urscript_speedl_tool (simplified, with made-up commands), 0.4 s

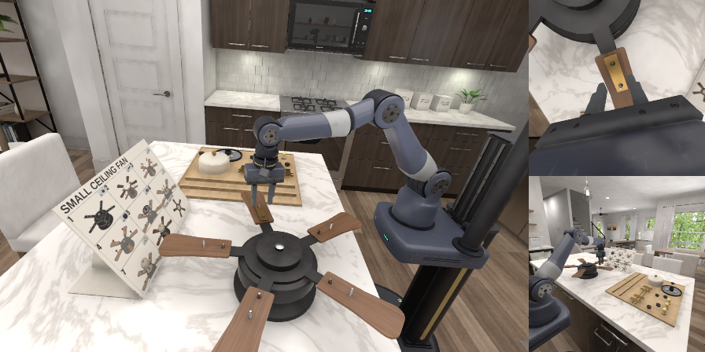R 26 451 676, 0 100 0, -97 0 -24, 40. Base. Camera 614, 3 47 88, 100 -7 0

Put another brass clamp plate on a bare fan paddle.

speedl(in_tool([-0.224, -0.033, -0.031, -0.01, -0.08, 1.61]), a=5)
rq_move(149)
set_base([0.000, 0.000, 0.000])
